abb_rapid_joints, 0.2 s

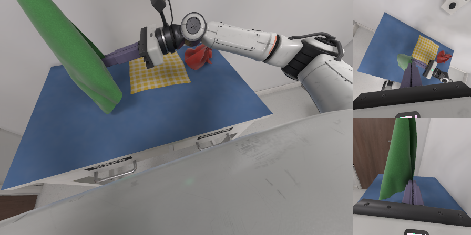R joints 78 40 -77 101 123 -28 137, 515 66 926, 20 95 -25, 98 -20 1, 2. L joints 137 29 -87 75 116 -103 -96, 470 124 1147, 34 -17 -93, 44 -84 32, 2. Torso joints 186. Base. Head -19 58. Camera 135 -22 1140, 50 -17 -85, -32 -95 0
T_ROB_R: MoveAbsJ [77.6,39.9,-77.1,101.0,122.7,-28.2,137.3], vmax, fine, tool0;
T_ROB_R: g_MoveTo 2.0;
T_ROB_L: MoveAbsJ [136.5,28.7,-86.8,75.3,115.9,-102.9,-96.1], vmax, fine, tool0;
T_ROB_L: g_MoveTo 2.0;
Set_torso [185.8];
Set_base [0.0,0.0,0.0];
Set_head [-18.7,58.1];

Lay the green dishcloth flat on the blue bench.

T_ROB_R: MoveAbsJ [81.4,39.9,-79.7,101.3,121.5,-28.8,140.1], vmax, fine, tool0;
T_ROB_R: g_MoveTo 3.4;
T_ROB_L: MoveAbsJ [136.5,30.2,-86.6,76.7,114.8,-104.0,-99.6], vmax, fine, tool0;
T_ROB_L: g_MoveTo 3.9;
